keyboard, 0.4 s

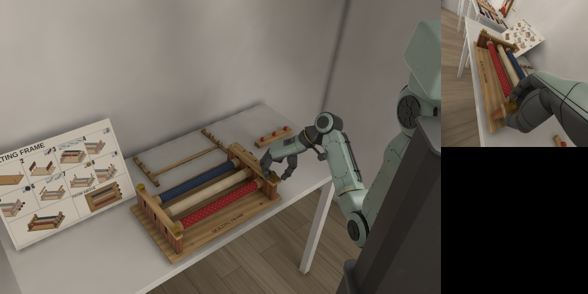R 235 924 989, -5 100 0, -99 -5 15, 34, tips 20 32 149, 33 87 151, 8 85 151, -13 49 80. Base. Camera 1871, 2 63 78, 100 -4 0

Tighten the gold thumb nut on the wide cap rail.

> a15 s9 x5 index -1 -1 -1 B 0 0 -0.1
